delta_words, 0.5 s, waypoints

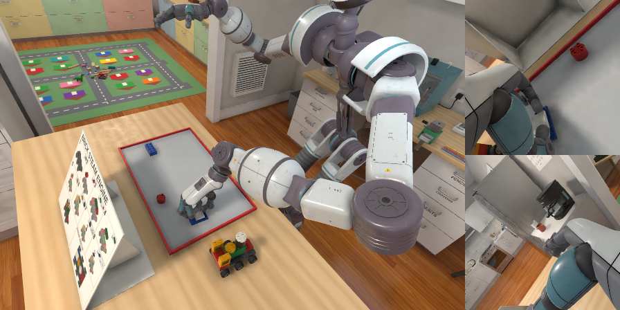R -218 326 1140, -26 25 -93, -95 9 29, 119, tips 21 -14 152, 30 130 154, 6 130 155. L -45 757 504, 9 99 -13, 85 0 53, 13, tips 24 -34 134, 27 -80 136, 9 -55 81. Base. Camera 783, 7 67 74, 99 -10 0

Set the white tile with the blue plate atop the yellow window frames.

R right 0t500500500 L left 1 down 5 near 1 tipaway 1 close 13t501490496i501510496m500500499 B500500500
